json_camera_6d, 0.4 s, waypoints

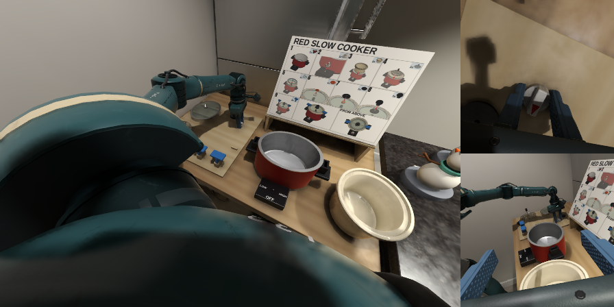R 485 26 192, -75 -36 55, 65 -57 51, 110. L 51 -151 774, 13 69 71, -32 71 -63, 32. Base. Head 50 49. Camera 503, 0 -66 -75
{"right": {"position": [0.485, 0.026, 0.192], "rotation": [-0.134, -0.737, -0.663, 0.646, -0.572, 0.505], "gripper": 0.110}, "left": {"position": [0.051, -0.151, 0.774], "rotation": [0.938, 0.151, -0.312, -0.323, 0.708, -0.628], "gripper": 0.032}, "base": [0.000, 0.000, 0.000], "head": [0.876, 0.848]}

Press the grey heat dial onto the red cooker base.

{"right": {"position": [0.485, 0.026, 0.192], "rotation": [-0.134, -0.737, -0.663, 0.646, -0.572, 0.505], "gripper": 0.110}, "left": {"position": [0.051, -0.151, 0.773], "rotation": [0.939, 0.144, -0.312, -0.318, 0.711, -0.628], "gripper": 0.020}, "base": [0.000, 0.000, 0.000], "head": [0.867, 0.848]}
